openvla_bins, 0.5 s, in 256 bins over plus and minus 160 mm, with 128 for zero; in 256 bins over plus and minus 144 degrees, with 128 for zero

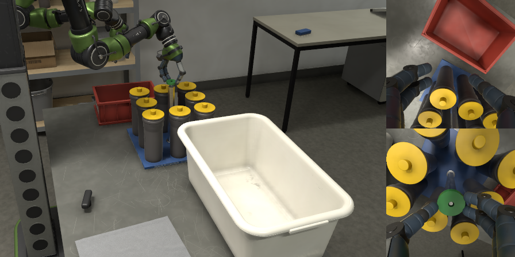R -87 -202 1786, -4 87 50, -82 -32 48, 36, tips 0 -27 145, 12 27 147, -12 25 146. L -320 -315 1920, -4 86 51, 71 -33 62, 53, tips 0 36 145, 12 -35 146, -12 -34 146. Base. Camera 1038, 4 -86 -50

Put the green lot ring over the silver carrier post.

127 137 133 128 128 128 64 128 128 128 128 128 128 128 128 128 128 128 128 128 128 128 109 128 128 128 128 128 128 128 128 128 128 128 128
